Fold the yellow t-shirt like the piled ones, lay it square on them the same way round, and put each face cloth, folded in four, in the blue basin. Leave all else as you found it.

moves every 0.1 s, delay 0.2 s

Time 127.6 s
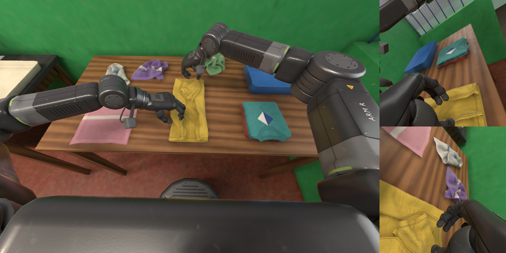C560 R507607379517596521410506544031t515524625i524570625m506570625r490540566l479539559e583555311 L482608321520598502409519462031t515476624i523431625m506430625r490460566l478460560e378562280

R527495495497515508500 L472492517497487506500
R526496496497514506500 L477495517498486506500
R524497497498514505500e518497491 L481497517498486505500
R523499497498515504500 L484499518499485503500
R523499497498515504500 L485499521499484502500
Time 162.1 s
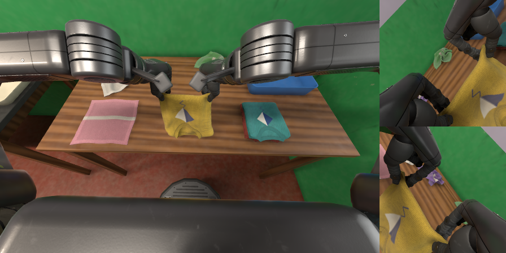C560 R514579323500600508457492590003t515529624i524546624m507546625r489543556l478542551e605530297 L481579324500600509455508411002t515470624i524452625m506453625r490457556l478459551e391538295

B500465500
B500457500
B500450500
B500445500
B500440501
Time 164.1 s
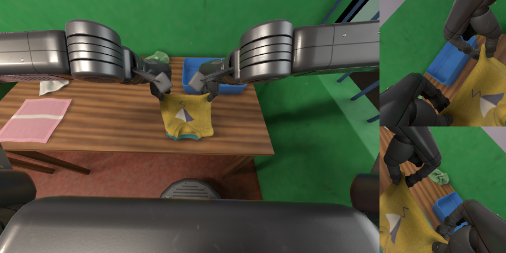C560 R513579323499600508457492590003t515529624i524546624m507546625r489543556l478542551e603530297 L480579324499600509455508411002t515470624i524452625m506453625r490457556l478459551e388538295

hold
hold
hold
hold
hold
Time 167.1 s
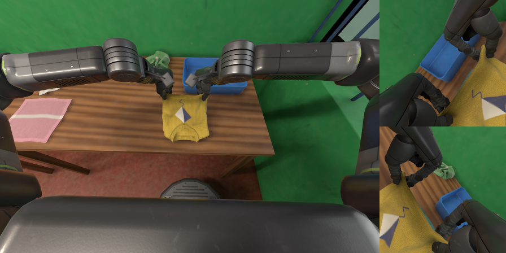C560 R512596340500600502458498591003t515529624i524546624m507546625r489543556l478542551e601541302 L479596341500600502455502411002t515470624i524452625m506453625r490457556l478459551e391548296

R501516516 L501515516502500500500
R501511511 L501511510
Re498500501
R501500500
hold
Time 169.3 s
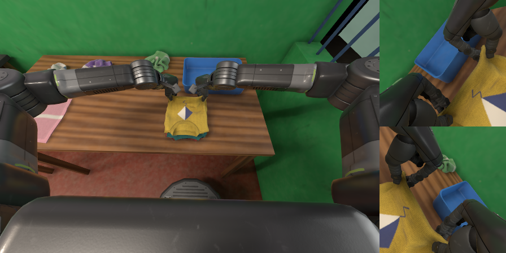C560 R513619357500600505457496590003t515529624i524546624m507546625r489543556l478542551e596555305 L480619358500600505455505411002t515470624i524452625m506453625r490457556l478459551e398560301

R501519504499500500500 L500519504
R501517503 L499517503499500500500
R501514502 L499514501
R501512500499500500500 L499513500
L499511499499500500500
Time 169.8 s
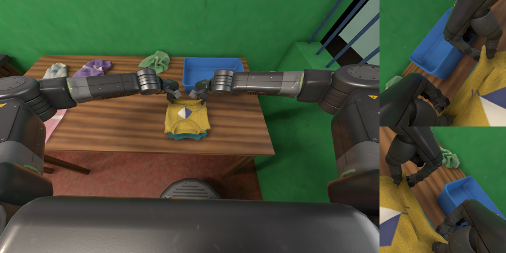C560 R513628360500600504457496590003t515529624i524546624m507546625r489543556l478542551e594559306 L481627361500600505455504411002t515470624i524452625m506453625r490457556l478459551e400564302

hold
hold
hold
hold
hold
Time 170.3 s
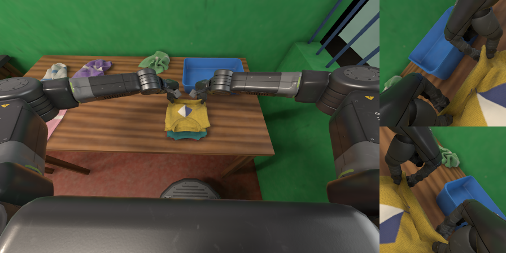C560 R514628361500600504458496590003t515529624i524547624m507547625r489543556l478542551e594559306 L481628362501600505455505411002t515469624i524451625m506452626r490457556l478459551e400564302

L499510494
hold
hold
hold
hold
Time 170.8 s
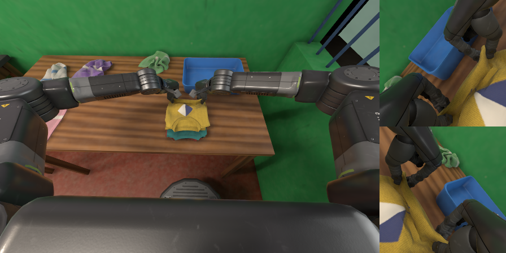C560 R513628361500600504457496590003t515529624i524547625m507547625r489543556l478542551e594559306 L481628362501600505455505411002t515469624i524451625m506452626r490457556l478459551e400564302

hold
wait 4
R501504493 L499505493
R501498491 L499498491
R500488489 L499488489
R500478489 L499478489
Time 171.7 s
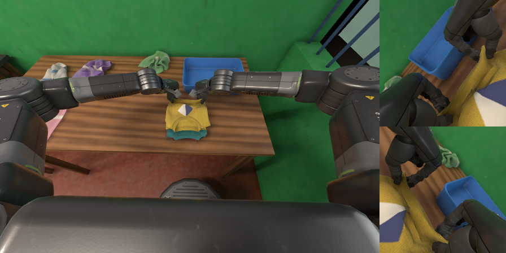C560 R513627360500600504457497590003t515529624i524547624m507547625r489543556l478542551e594559306 L481628361501600504455504411002t515469624i524451625m506452626r490457556l478459551e399564302

R501470487e507482498 L499470487e493482497
R501467485e507479497 L500467485
R501466482 L500466482
R500467480 L499467480
R500468479 L499468479
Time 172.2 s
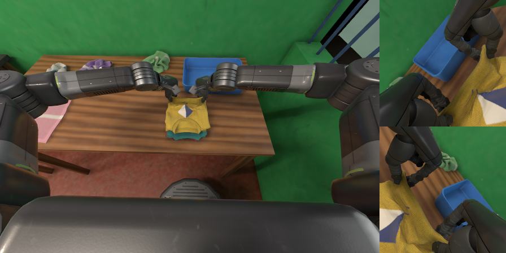C560 R514616354500600503457497590003t515529624i524546624m507547625r489543556l478542551e598551304 L481616355501600504455504411002t515469624i524451625m506452626r490457556l478459551e396557300

R500469478 L500469477
R500470476 L500470476
R500472474e505481495 L500470475
R500471473499500500500 L499471474499501500500
R500471473 L499470472498501500500e494481494
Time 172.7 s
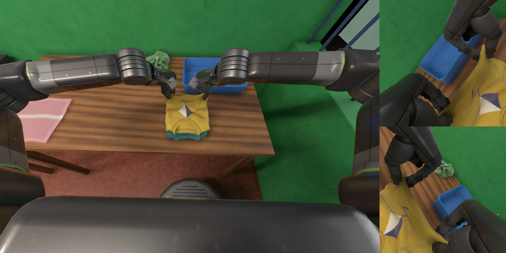C560 R513600344500600504457497590003t515529624i524546624m507547625r489543556l478542551e601543302 L480601344501600504455504411002t515469624i524451625m506452626r490457556l478459551e392550298

R500471471498500500500 L499471470
R500473470 L500473469498500501500
R500478468498500500500 L500478468498500501500
R500484468498500499500 L500484468498500500500
R500493469 L499492469498500500500
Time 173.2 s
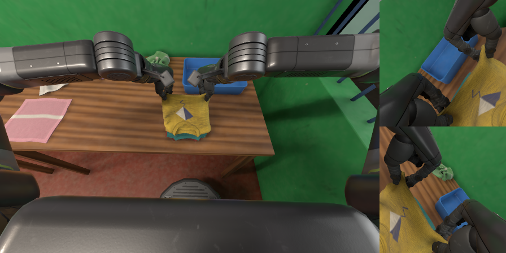C560 R513587330500600502458498591003t515529624i524546624m507547625r489543556l478542551e603535299 L480587330500600502455502411002t515469624i524451625m506452626r490457556l478459551e390542295

R499498470 L499498470
R500502475e500497500 L500502475
R500502482e500497500 L500502481
R501502490e500497499 L500502489e499498498
hold
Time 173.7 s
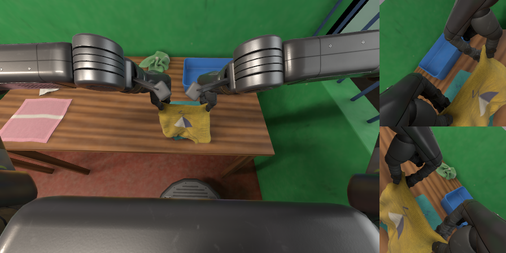C560 R513585317501600501458500591003t515529624i524546624m507547625r489543556l478542551e603532299 L480585317500600501455501411002t515469624i524451625m506452626r490457556l478459551e389541295

R500500499
hold
hold
hold
R500501503499499500500 L500501503
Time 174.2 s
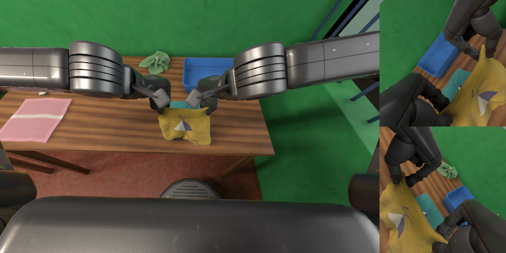C560 R513585315501600500458500591003t515529624i524546624m507547625r489543556l478542551e602531299 L480585315500600500455500411002t515469624i524451625m506452626r490457556l478459551e389540294

R501503508 L500503508499500500500
R501506514497500501500 L500505514497500500500
R501508519497500501500 L501507519496500500500
R501510522496500500500 L501510522496501500500
R501511524496500500500 L501512524496500500500
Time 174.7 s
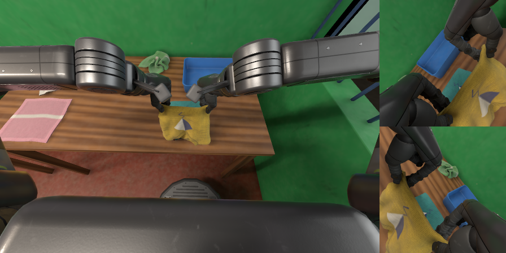C560 R513587319500600497458503590003t515529624i524546624m507546625r489543556l478542551e603534299 L480587320500600497455498411002t515469624i524451625m506452626r490457556l478459551e389542295

R501512525495500500500 L500512524495500500500
R501513525495500500500 L500512524495500500500
R501513525494500500500 L501512524494500500500
R501513524494500500500e495507504 L501513525494500500500e507505507
R501514524494500501500e494506505 L501513525494500500500e508504507
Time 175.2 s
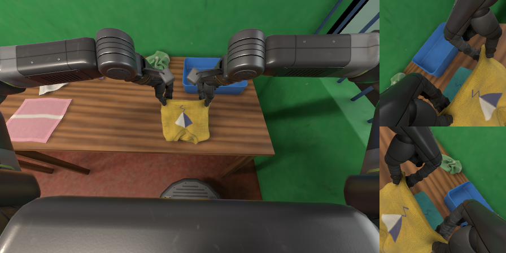C560 R513593331500599488458511590003t515529624i524546624m507546625r489543556l478542551e602539301 L480593331500599489455490411002t515469625i524451625m506452626r490457556l478459551e391546297

R501515524493500501500 L500515523494501500500e508505507
R502516523493500500500 L500516522493501500500
R501518521493499500500 L501517521492500500500
R501519520492499500500 L501518520492500500500
R502521519492500500500 L501521518492500500500
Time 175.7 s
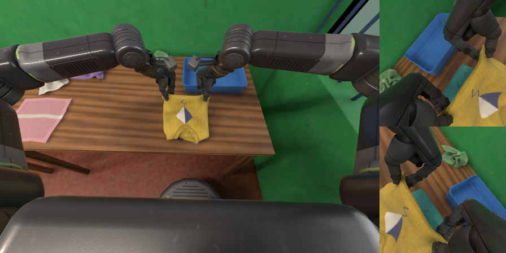C560 R513600341500597477457521588003t515529624i524546624m507546625r489543556l478542551e598542304 L480600342500597477455479413002t515469625i524451625m506452625r490457556l478459551e396548301

R501522518492500500500 L500522518492500500500
R501523517492500500500 L500523517492500500500
R501523516492500500500 L500523516492500500500
R501523515493500500500 L500524514492500500500
R501523512493500500500 L500522512493500500500
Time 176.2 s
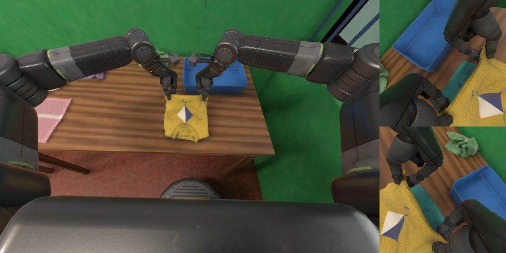C560 R513610350500593463457534584003t515529624i524546624m507546625r489543556l478542551e592549307 L480611350500593463455467417002t515469625i524452625m506452625r490457556l478459551e402554305

R501521510494500500500 L500520510494500501500
R502517508495500500500e490509503 L500516508495500501500
R501513505497500500500e491506503 L500513505496500500500
R502507503498500500500 L500507502
hold
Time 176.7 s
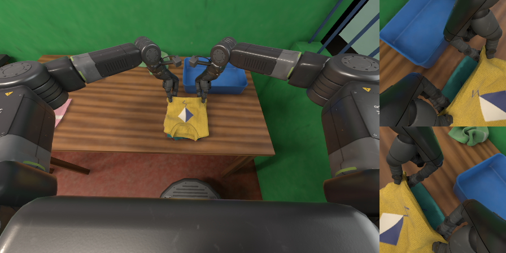C560 R513620354500589454457542580003t515529624i524546624m507546625r489543556l478542551e586555309 L480620355500589454455458421002t515469625i524452625m506452625r490457556l478459551e409559308

hold
hold
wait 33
R502502501500500500500 L500501501499500500500
R503504502498500500500 L501503503498500500500
R504507505496500500500 L503506504496500501500
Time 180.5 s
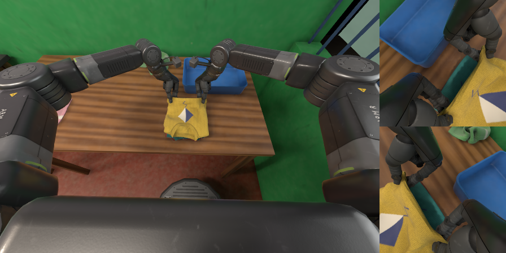C560 R514620354500588453457543580003t515529624i524546624m507546625r489543556l478542551e586556309 L480621355500588453455458421002t515469625i524452625m506452625r490457556l478459551e409560308

R505509506494500500500 L504509506494500501500
R504510507493500500500 L503510506493500500500
R503511506493500500500 L502510506492500500500
R502511505492500500500 L500511505492500500500
R502510504492500500500 L500511504492500500500
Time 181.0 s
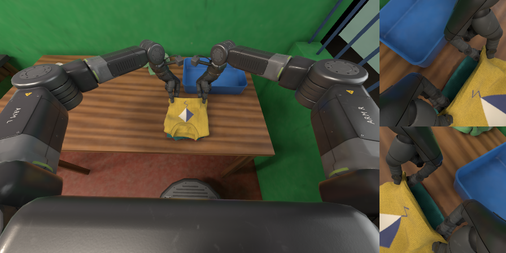C560 R515624357499583444457550575003t515529624i524546624m507546625r489543556l478542551e581559311 L482624357500583444455450426002t515469625i524452625m506452625r490457556l478459551e416562310

R501509503493500500500 L500508502493500500500
R501506502495500500500 L500505501495501500500
R501503500
hold
hold
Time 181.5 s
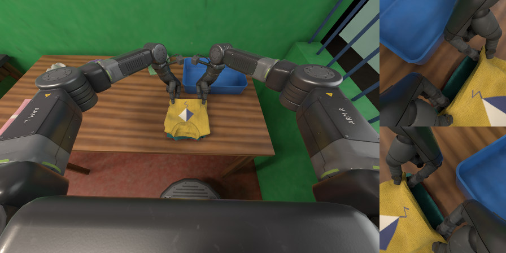C560 R515628358499576436457558569003t515529624i524546624m507546625r489543556l478542551e574563312 L482628359500577436455443432002t515469625i524452625m506453625r490457556l478459551e423565312

hold
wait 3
Ri494485492m497485490
Rt503529489i497493496m498493494r500499502l500499501 Lt503471488i496510495m499509493r500501501l500500501
Rt501510497i501510501m500511500r500499503l501499503 Lt501491497i500492500m500491499r500502505l501502505
Rt500494500i500523501m501526502r500498508l500499505 Lt500507500i501479501m501479500r500501506
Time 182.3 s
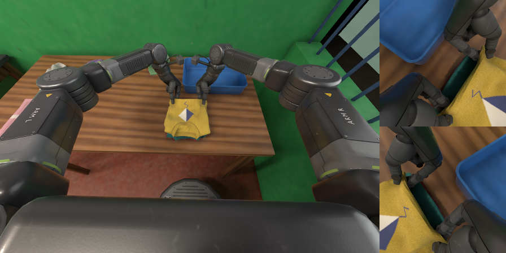C560 R515628358499577436457558569003t515529624i524547625m505546625r489543556l478541551e574563312 L482628359499577436455443432002t515469625i524452625m505452625r490457556l478459551e423565312

Rt499489501i500521501m503521501r500499505l501499505 Lt500512501i500480501m502481500r500502508l501502507
Rt499486501i499519499m502518500l500499503 Lt500515501i499481499m502481501
Rt499493500i499509499m502520500r500500502l500500502 Lt500508500i499491499m501480501
Rt500499500m503518501l500500502 Lt500502500i499494499m501482502r500500502
Ri500502500m502517502r500500502 Lt500499500i500497500m501484502r500500501
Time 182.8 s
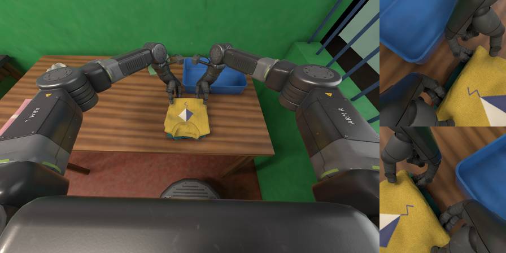C560 R515628359499577436457558570035t515520624i524573625m506567623r490541563l478540557e574563312 L482628359499577436455443432035t515480625i523427625m507433623r490460565l479461559e423565313

Ri500499500r500500502 Li500501500m501488502
Ri500499501m501513504l501500501 Lm500490503
Rm500510504r500499501
Rt500502500i500501500m499511503l501499501 Lm500496503
Rt501509498i500497499m499501501r500499499 Lm500498503
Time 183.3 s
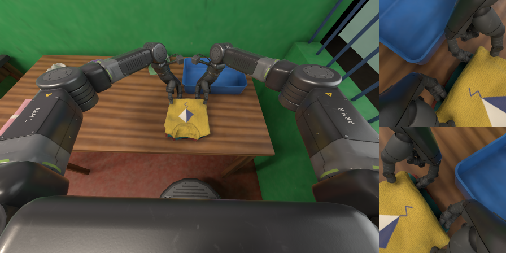C560 R515627359499577436457557570039t515521625i523573626m508575623r490541565l478540559e574563312 L482628359500577436455443431041t515479625i523427625m507420624r490460566l479461559e423565312

Rt501515497i500494499m499497500r500500497l500500497 Lm500501502
Rt501514497m499496500l501500497 Lm499503501
Rt500508498m499496500r500500497 Lm499504500
Rt500501500m500498501r500500497l501501498 Lm499505500
R501495500502500500500t499498501m500500501l501501498 L500495500501500500500m500505500
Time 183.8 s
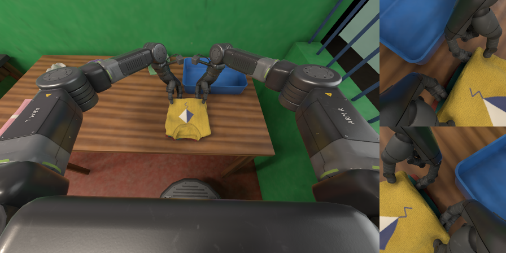C560 R515628358499577436457558570021t516534622i523568625m506572623r490540563l479539557e574563312 L482628359500577436455443431041t515479625i523427625m507421627r490460566l479461559e423565312

R502489504504500500500t499496502m500502502r500500497l500500498 L500489504504500500500m500505499
R503481507507500500500r500501498l500501498 L498480508507500500500e494487500
R505475509509500500500t500497501r500501499l500501500 L496475509510500500500e488482499
R508472506512500499500t500492501i500502501m500498500r500500506l500499506 L492472506512499500500
R511473501513501499500t500490501i500505501m500501500r500499507e525479494 L489473501513498500500
